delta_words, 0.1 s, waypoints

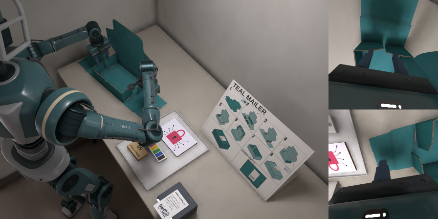R -91 1142 893, -2 100 1, -70 -3 72, 0. L -344 1151 1160, 3 100 3, 77 -4 64, 54. Base. Camera 1234, -1 81 59, 100 2 0

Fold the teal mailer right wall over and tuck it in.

R right 40 down 70 near 35 tipaway 1 cw 1 tipright 1 L left 1 down 11 near 1 tipaway 0 open 1 B500500500
